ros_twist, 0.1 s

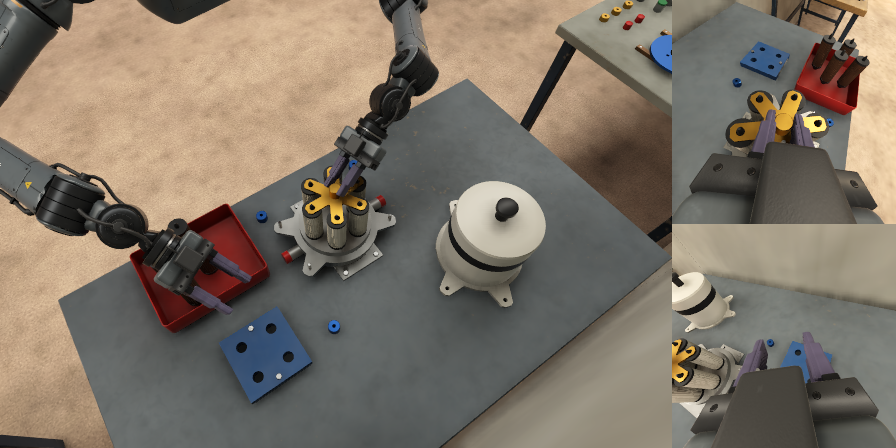R 598 -338 275, 76 38 -52, 44 -90 0, 52. L 503 -33 200, 15 -81 -57, -98 -18 0, 25. Base. Camera 913 -360 994, -38 30 -88, 63 78 -1

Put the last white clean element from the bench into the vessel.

right_twist: {linear: {x: 0.000, y: 0.000, z: 0.000}, angular: {x: 0.00, y: 0.00, z: 0.00}}
right_gripper: {position: 0.052}
left_twist: {linear: {x: 0.000, y: 0.000, z: 0.000}, angular: {x: 0.00, y: 0.00, z: 0.00}}
left_gripper: {position: 0.065}
cmd_vel: {linear: {x: 0.000, y: 0.000}, angular: {z: 0.00}}
